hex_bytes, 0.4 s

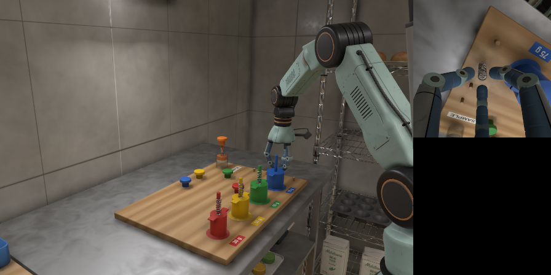R 268 405 1114, 0 100 -1, -60 0 -80, 26, tips 0 -21 146, 18 10 146, -18 11 147. Base. Camera 477, 0 26 97, 100 0 0

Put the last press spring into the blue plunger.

7FD802922800800800D11800800800800800800800800800800800800
